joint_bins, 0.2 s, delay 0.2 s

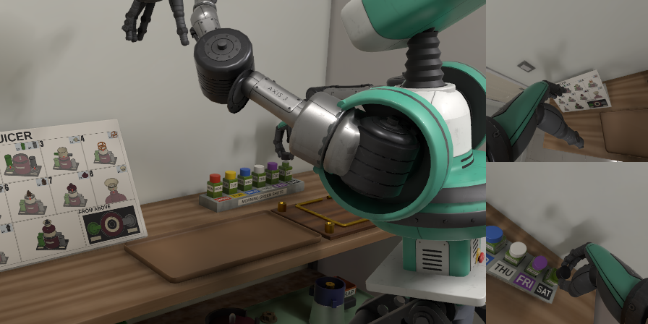R joints 89 65 -95 43 97 -42 -3, 585 -647 108, 0 -2 -100, 94 -34 0, 22, tips 15 28 124, 23 66 126, 6 64 125, -10 43 56, -22 42 51. L joints 113 -1 -52 52 49 -104 40, 596 -13 493, 0 0 -100, -100 0 0, 96, tips 15 12 123, 21 -106 124, 4 -106 125, -13 -107 122, -28 -104 102. Torso joints 246. Base. Camera -231 1146 637, 46 -85 -27, -87 -48 4

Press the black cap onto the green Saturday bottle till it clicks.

124 125 129 123 131 131 125 16 129 136 125 127 124 126 128 124 126 128 128 128 128 128 128 128 128 128 128 128 128 128 255 128 128 128 128 128 128 128 128 128 128 128 128 128 128 128 128 128 128 128
